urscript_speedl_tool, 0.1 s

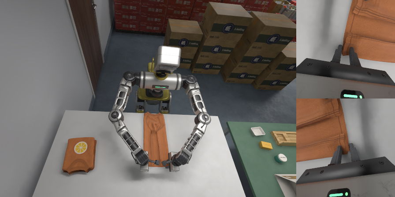R 95 1074 282, 22 97 7, 2 6 -100, 25. L 236 1075 284, -23 97 6, -2 -7 100, 24. Base. Camera 1892, 8 78 62, 100 -10 0

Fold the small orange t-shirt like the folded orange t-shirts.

speedl(in_tool([-0.004, -0.010, 0.006, 0.00, 0.00, 0.00]), a=5) # right
rq_move(203) # right
speedl(in_tool([-0.003, 0.012, 0.001, 0.00, 0.00, 0.00]), a=5) # left
rq_move(206) # left
set_base([0.000, 0.000, 0.00])
